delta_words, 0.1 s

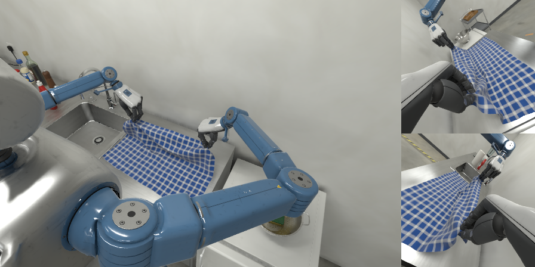R 65 911 799, 1 100 5, -90 -1 45, 0, tips 21 53 178, 34 70 178, 10 71 179, -14 61 79, -31 59 72. L -370 914 1000, 3 100 1, -89 2 45, 0, tips 23 -60 175, 35 -77 178, 8 -76 177, -15 -61 80, -31 -60 72. Camera 1149, 2 72 69, 100 -3 0

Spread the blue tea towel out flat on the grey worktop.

R right 16 down 36 away 33 tipaway 1 tipright 1t504541483i495483493m497483490r499500500l501500500 L right 15 down 37 away 33 tipaway 2t502473488i496515494m499513494r500500500l501500500
